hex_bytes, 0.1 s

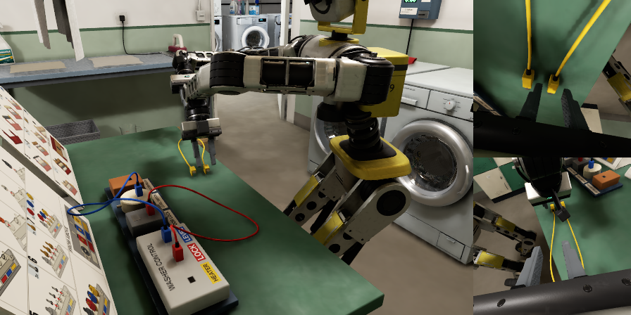R -152 323 1148, 24 58 -78, -96 0 -30, 32. L -92 428 918, 16 87 -47, 95 0 32, 32. Base. Camera 461, 0 41 91, 100 1 0

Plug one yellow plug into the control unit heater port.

800800800800800800B5D8197FF82D800800800B66800800800
